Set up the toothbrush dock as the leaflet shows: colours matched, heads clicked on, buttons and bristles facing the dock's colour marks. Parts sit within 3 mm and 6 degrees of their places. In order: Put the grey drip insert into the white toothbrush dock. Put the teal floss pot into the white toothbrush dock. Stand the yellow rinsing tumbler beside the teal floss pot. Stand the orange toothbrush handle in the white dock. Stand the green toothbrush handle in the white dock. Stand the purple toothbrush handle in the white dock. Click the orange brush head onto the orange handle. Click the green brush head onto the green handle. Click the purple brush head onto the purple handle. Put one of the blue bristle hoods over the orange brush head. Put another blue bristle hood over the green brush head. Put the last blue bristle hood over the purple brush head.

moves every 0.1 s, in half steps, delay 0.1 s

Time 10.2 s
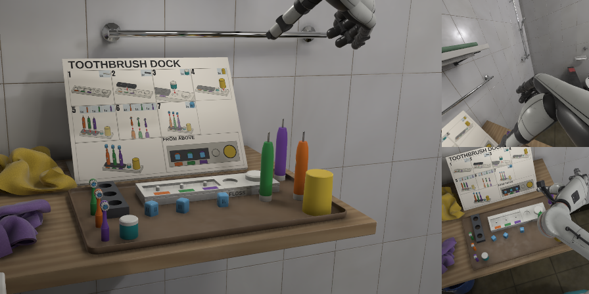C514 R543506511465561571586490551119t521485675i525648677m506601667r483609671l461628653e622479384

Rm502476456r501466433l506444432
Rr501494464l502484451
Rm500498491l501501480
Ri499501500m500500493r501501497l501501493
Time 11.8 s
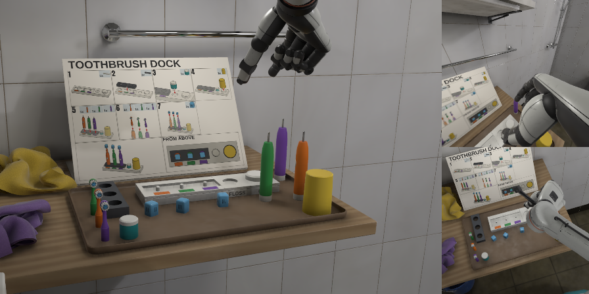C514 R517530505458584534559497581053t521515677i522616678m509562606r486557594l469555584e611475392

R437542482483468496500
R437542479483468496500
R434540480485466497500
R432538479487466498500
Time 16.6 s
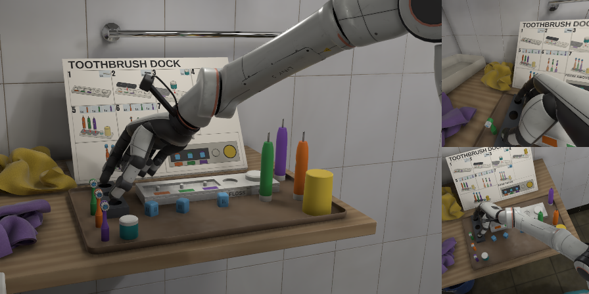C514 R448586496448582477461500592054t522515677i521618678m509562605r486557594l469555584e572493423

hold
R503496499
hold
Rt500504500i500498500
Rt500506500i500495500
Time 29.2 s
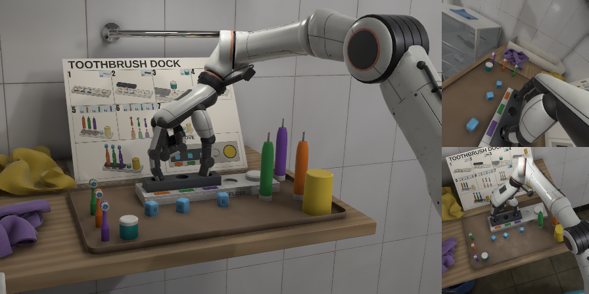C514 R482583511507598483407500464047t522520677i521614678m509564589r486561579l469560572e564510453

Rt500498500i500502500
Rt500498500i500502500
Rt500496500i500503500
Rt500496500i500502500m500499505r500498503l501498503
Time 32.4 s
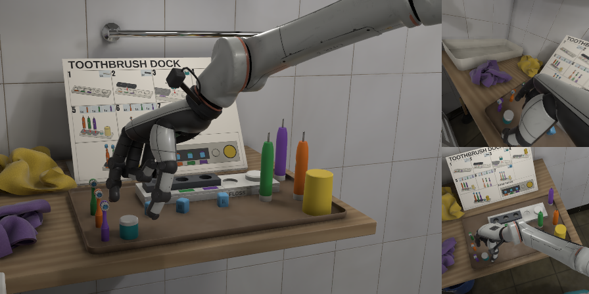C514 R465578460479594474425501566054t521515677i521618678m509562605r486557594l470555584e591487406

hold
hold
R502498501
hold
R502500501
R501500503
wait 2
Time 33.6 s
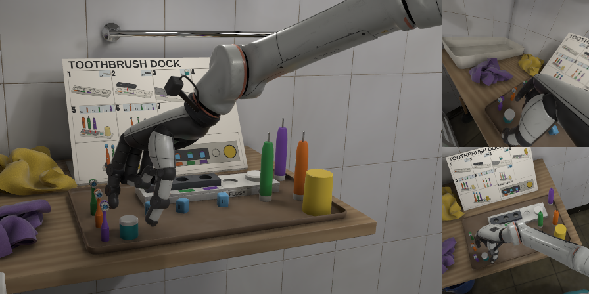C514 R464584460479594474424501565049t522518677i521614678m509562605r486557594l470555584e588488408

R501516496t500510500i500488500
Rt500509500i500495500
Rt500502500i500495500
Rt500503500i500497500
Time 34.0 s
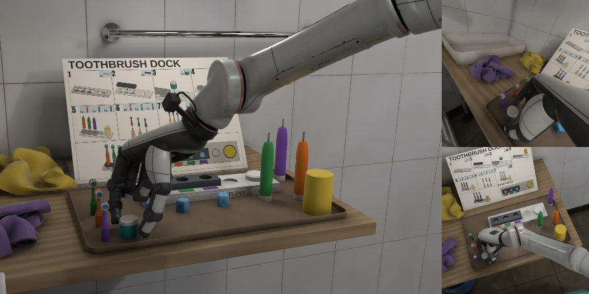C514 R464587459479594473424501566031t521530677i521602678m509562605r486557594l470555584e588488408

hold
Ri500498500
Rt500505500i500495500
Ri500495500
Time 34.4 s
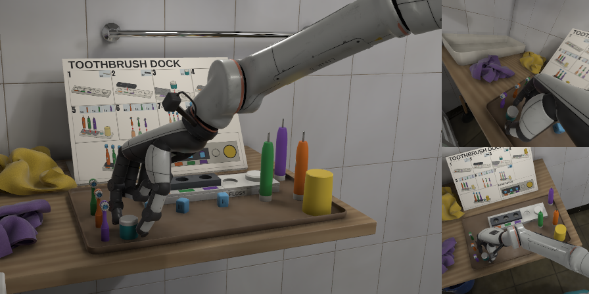C514 R464587459479594474424501566027t521533677i522600678m509562605r486557594l470555584e588488408

Rt500505500i500495500
R502498501t500504500i500495500
Rt500504500i500495500
Rt500504500i500494500
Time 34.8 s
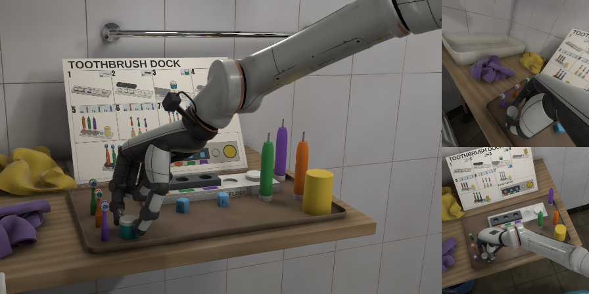C514 R464587459479594474424501566018t522539677i522593678m509562605r486557594l470555584e588488408

Rt500505500i500494500
Rt500501500i500498500
Rt500506498i501493498m500500499r500500498l500500499
Rt501512497i502487496m500499495r500500496l500500496
Rt501517495i502484494l501500496
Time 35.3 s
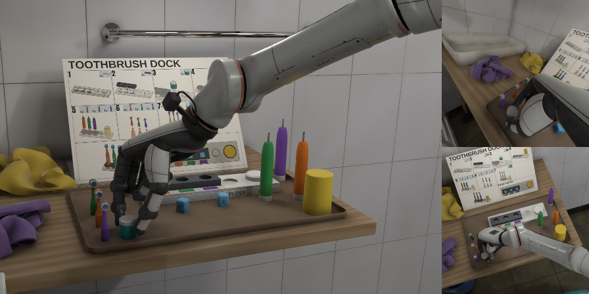C514 R464587459479594474424501566014t522541677i522589678m509562605r486557593l470555584e588488408

R502494501i502485495m500500495r500500496l501501496
R504474505t501518495i502485495m500500495r499500496l501501496
R513454513i502484496r499500496
R532452538m500500496r500501496l500501497
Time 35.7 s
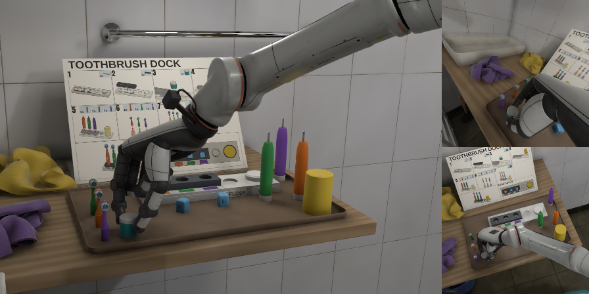C514 R464584460478594473424501566013t521542676i522589678m509562598r486557588l470556578e590487407

R549464567m500500496r500501496l500501497
R561478582
R563486585t502516496m500500496r500501496l500501497
R565490587m500501496
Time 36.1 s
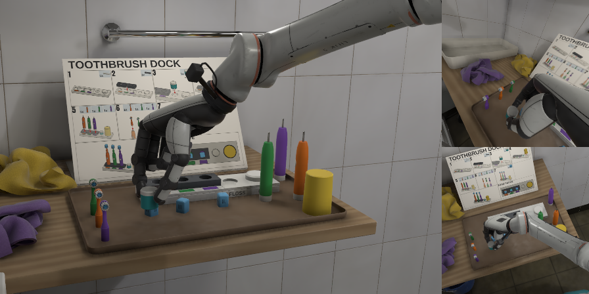C514 R473577472478594473425501566012t521542676i522589678m509562594r486558584l470557575e591487407

R563492585
R563492585m500502498r499502498l500501499
R563494585
R563492585
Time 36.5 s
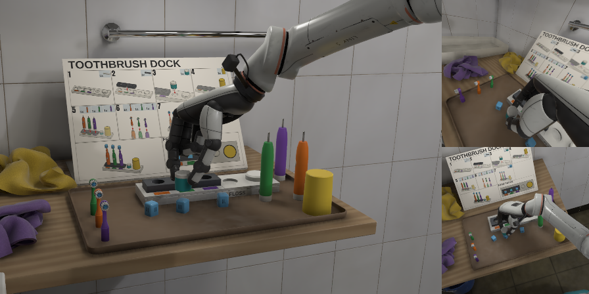C514 R488575494478594473424501565013t521542676i522589678m509564590r486559580l469559573e589488413

R564492584
R561494582
R557498577
R549508564
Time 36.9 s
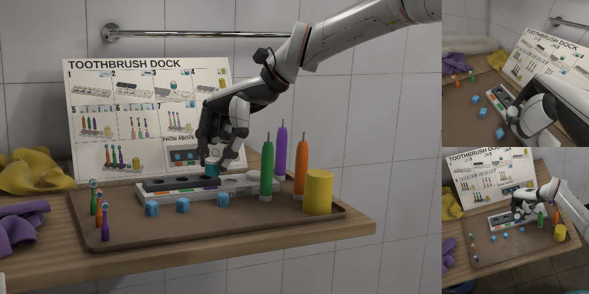C514 R500574510478594473424501565014t521542676i522589678m509564589r486560580l469559573e588489420

R539518550
R522526529
R508528510
R501518498
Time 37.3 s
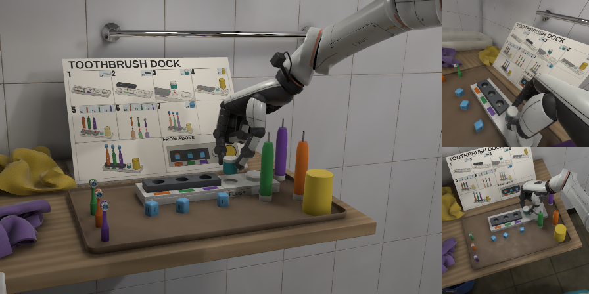C514 R508578522478594472424501565014t521542676i522589678m509564589r486560580l469559573e587491428

hold
hold
hold
hold
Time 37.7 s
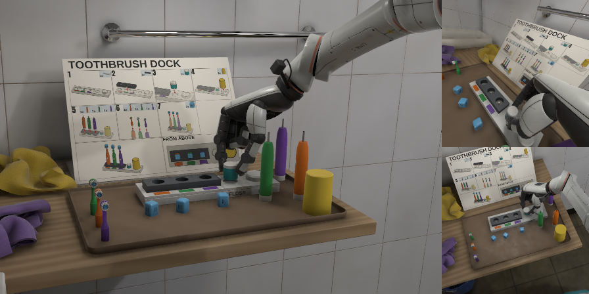C514 R508580522478594473424501566014t521542676i522589678m509564589r486560580l469559573e587491428

hold
hold
R502498497
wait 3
R501500498
R501502498499500502500
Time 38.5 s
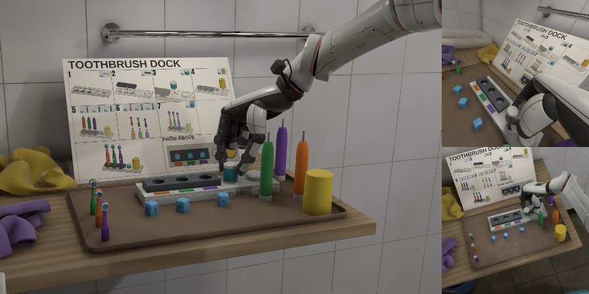C514 R508580521478594473424501566014t521542676i522589678m509564589r486560580l469559573e587491428

R502506497
R502508497
R501508498
R501510498
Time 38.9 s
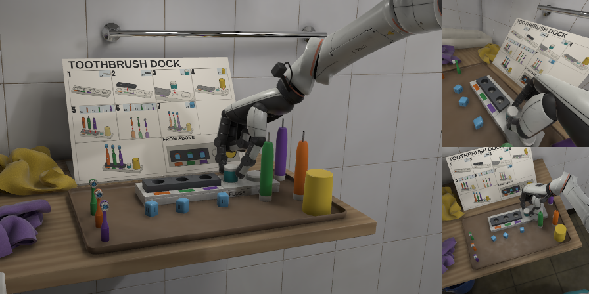C514 R508582521478593472425501566014t521542676i522589678m509564589r486560580l469559573e587491428

R501508498
hold
hold
R501498498504500501500
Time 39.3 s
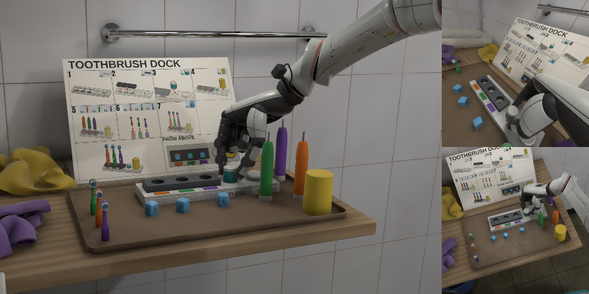C514 R508582521477593472425501566013t522542676i522589678m509564589r486560580l469559573e587491429

R501492498509500501500
R501492498
hold
hold
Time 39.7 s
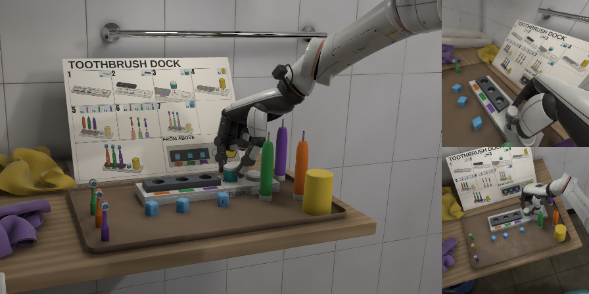C514 R508581521477594476424498566014t522542676i522589678m509564589r486560580l469559573e587491427

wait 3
R501498498499500502500
R500502500
R502506501
R501508498
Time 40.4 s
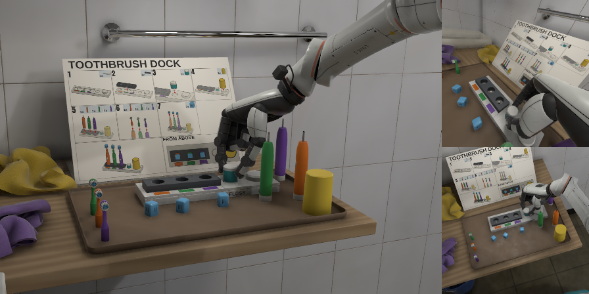C514 R508582522476594475425498566014t522542676i522589678m509564589r486560580l469559573e587491427

R501508498
R501506498
hold
Rt500516496i503483495r500502499
hold
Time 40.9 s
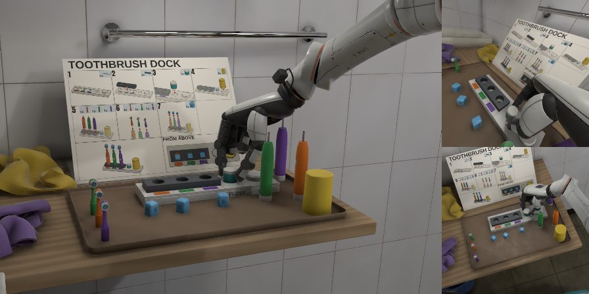C514 R508583522476594475425498566014t522542676i522589678m509564589r486560580l469559573e587491428

hold
Rt500508498i501491497r500499500
Rt501500500i499500500
Rt500499500i499501500
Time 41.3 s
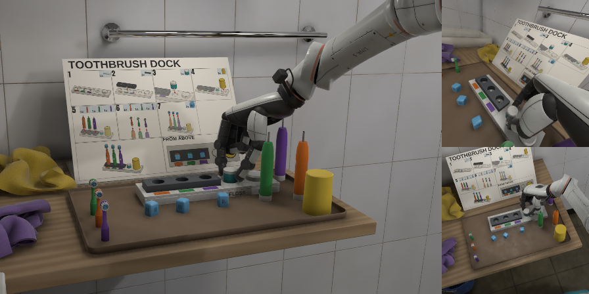C514 R508583522476594475425498566014t522542676i522589678m509564589r486561579l469559572e587491428

Rt500498500i500501500
Rt500498500i500502500
Rt500497500i500502500
Rt500492500i500510500m500497504r500500504l501498504
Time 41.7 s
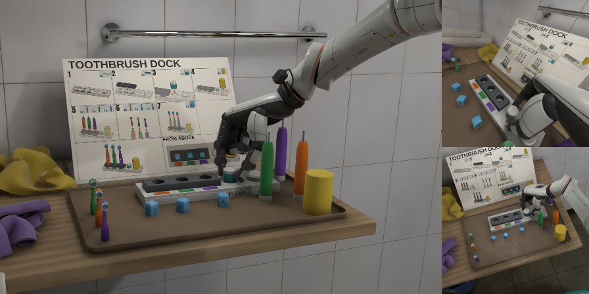C514 R508583522476594475425498566018t522539676i521592678m509564589r486560580l469559572e587491428

Rt500487500i500514499m500499505r500498505l500498504
Rt500485500i500516499m499498510r500496506l501497508
Rt500491500i500510500m499499510r500498508
Rm500500509l501500505
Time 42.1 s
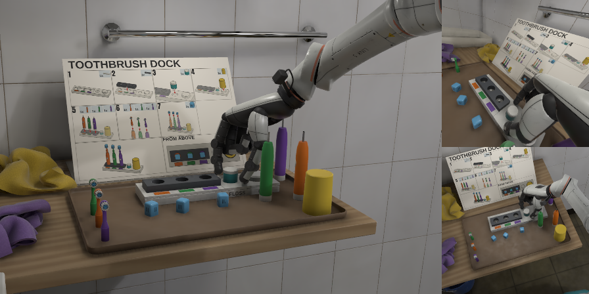C514 R508584522476594475425498566035t522527676i521605678m509562595r486558585l469557577e587491428

Rm500500506r500501505l501500502
Rr500500503l500500503
Rr500500503
hold
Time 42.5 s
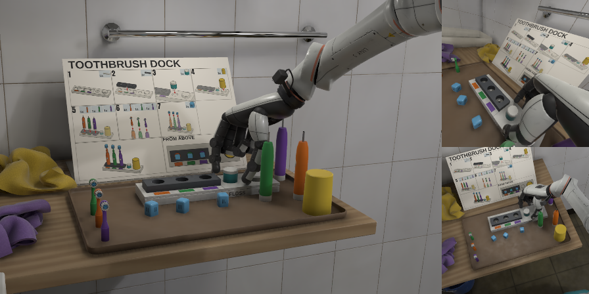C514 R508583522476594475425498566042t522523676i521610678m509562605r486557592l470556583e587491428

Rl501500501
R501484498
R501460498
R501434498500504500500
R504416498500510500500
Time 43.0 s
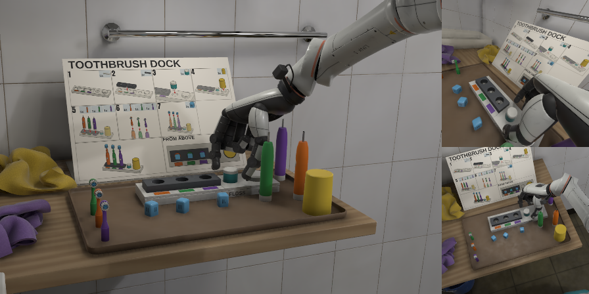C514 R508580522476594475425498566042t522523676i521610678m509561605r486557594l470556585e587491427

R509414494500520500500
R514428490500530500500
R519442486500534500500
R523450484500536500500
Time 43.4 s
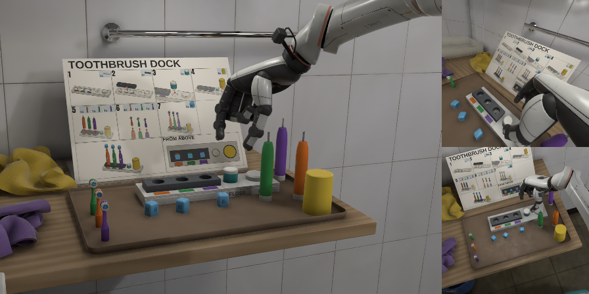C514 R510561521472594480438498579042t522523676i521610678m509561605r486557594l470556585e592488413

R525458481500536500500
R526464479499536497500
R529470478499534497500
R532474478499534497500
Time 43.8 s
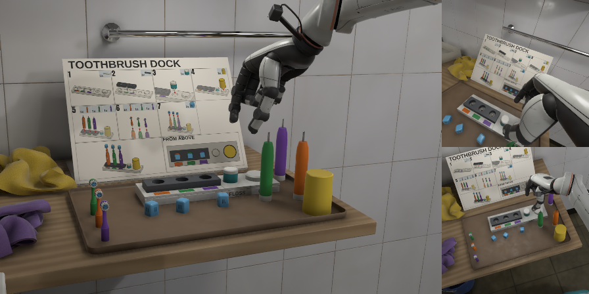C514 R515552517468594488462498593042t522523676i521610678m509561605r486557594l470556585e598487400

R532478478499536497500
R530480477498536499500
R532484478498534499500
R531484479499534497500
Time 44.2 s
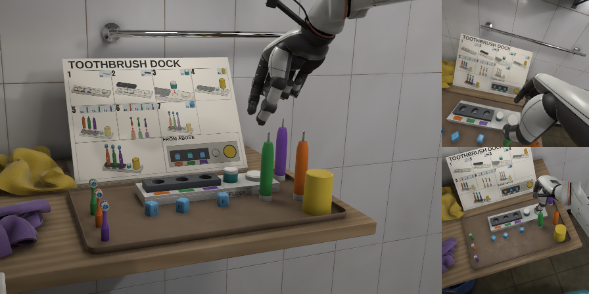C514 R522547513465594498489499599042t522523676i521610678m509561605r486557594l470556585e603488390

R529484478498536496500
R529482478497536498500
R529482478498536499500
R529484478498534496500
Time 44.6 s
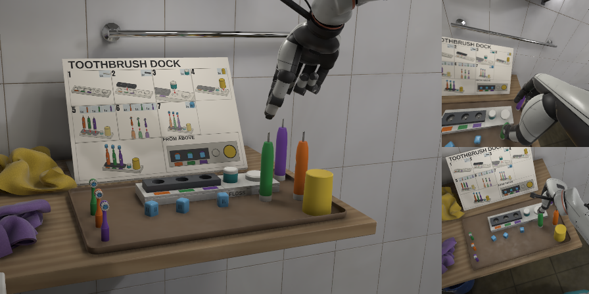C514 R528544510466594506514499599042t522523676i521610678m509561605r486557594l470556585e608489386

R529484478498536496500
R529484478497536498500
R532482478498536499500
R532482478498536499500
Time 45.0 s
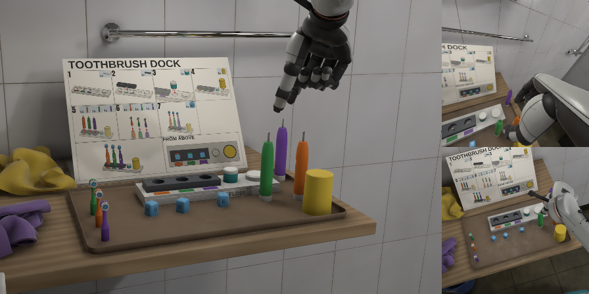C514 R534540505469594515540499591042t522523676i521610678m509561605r486557594l470556585e612490384

R533484476497536498500
R534488474497536498500
R535498473497536498500
R536514471497536498500
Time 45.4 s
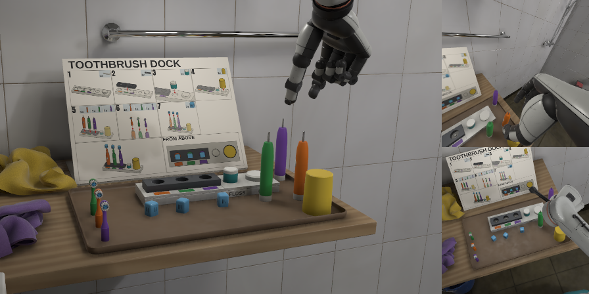C514 R543535500475594524567499574042t522523676i521610678m509561605r486557594l470556585e615491385

R532534473497536498500
R526556476497536498500
R515578481497528498500
R510594485
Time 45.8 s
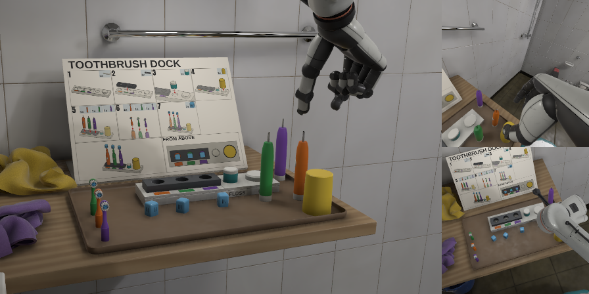C514 R549542495481594529583499556042t522523676i521610678m509561605r486557594l470556585e616491386

R508594488
R508580488
R507564490
R504546493
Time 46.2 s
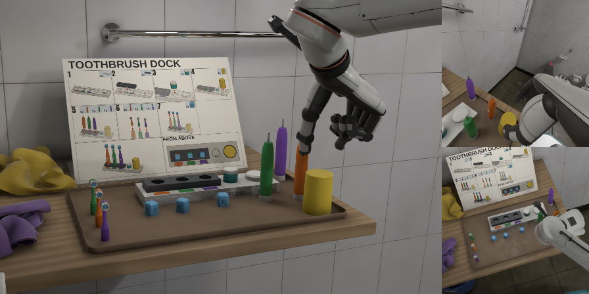C514 R551563492483594530586499552042t522523676i521610678m509561605r486557594l470556585e616491387

R502528497
hold
R501502498
hold
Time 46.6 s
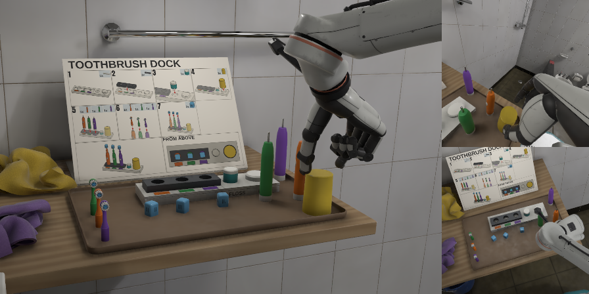C514 R552568492483594529586499552042t522523676i521610678m509561605r486557594l470556585e616491387

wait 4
R501500503
hold
hold
hold
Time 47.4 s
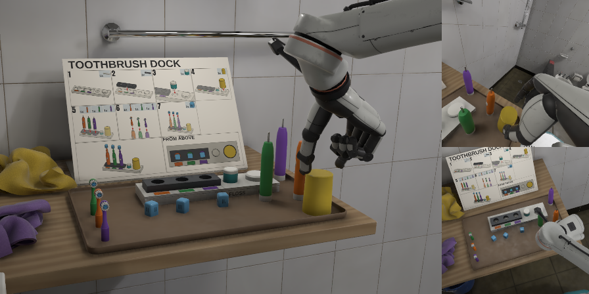C514 R552568492483594529586499552042t522523676i521610678m509561605r486557594l470556585e616491387

R499520504
R497540508
R496542509
R497530505
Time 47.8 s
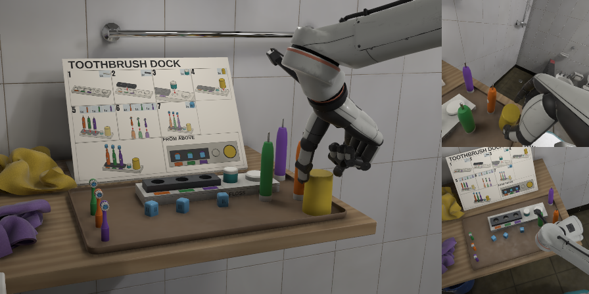C514 R551574493484594529586499552042t522523676i521610678m509561605r486557594l470556585e614490388

R499516502
hold
hold
Rt500503500i500497500
Rt500506500i500495500
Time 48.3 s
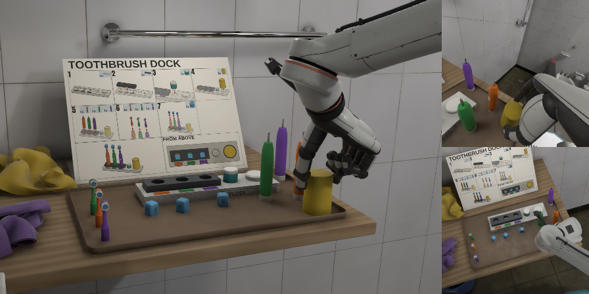C514 R551577493483594529586499552041t522524676i521610678m509561605r486557594l470556585e612490390

Ri500495500
Rt500505500i500494500
Rt500504500i500494500
Rt500504500i500494500
